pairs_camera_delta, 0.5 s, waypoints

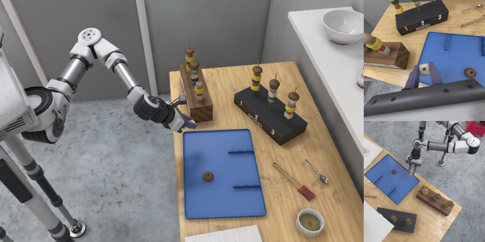R 35 6 1211, 67 22 71, 44 65 -62, 25. Base. Camera 1044, -5 -67 -74

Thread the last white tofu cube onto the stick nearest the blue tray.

position x=+5 y=-81 z=-46 rotation rx=+0.8 ry=+11.3 rz=+12.4 grip=-1 | base forward=+0 left=+0 turn_left=+0.0
